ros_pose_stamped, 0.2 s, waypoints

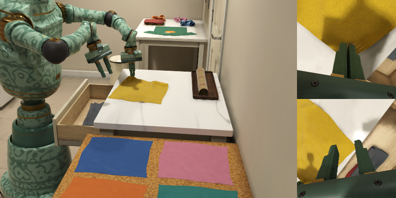R 447 -137 971, 37 0 -93, -65 -71 -27, 28. L 519 148 880, 7 1 -100, -96 -28 -7, 2. Base. Camera 814 -1587 1461, -11 92 -38, 99 12 2
right_pose: {position: {x: 0.4471, y: -0.1366, z: 0.9712}, orientation: {x: -0.909, y: 0.371, z: -0.176, w: 0.074}}
right_gripper: {position: 0.0282}
left_pose: {position: {x: 0.5193, y: 0.1478, z: 0.8800}, orientation: {x: -0.800, y: 0.599, z: -0.026, w: 0.025}}
left_gripper: {position: 0.0019}
base: {forward: 0.0000, left: 0.0000, turn_left: 0.000}

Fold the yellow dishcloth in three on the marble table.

right_pose: {position: {x: 0.4468, y: -0.1365, z: 0.9716}, orientation: {x: -0.908, y: 0.375, z: -0.174, w: 0.074}}
left_pose: {position: {x: 0.5223, y: 0.1376, z: 0.8802}, orientation: {x: -0.805, y: 0.592, z: -0.028, w: 0.026}}
left_gripper: {position: 0.0044}
base: {forward: -0.0018, left: 0.0062, turn_left: 0.004}
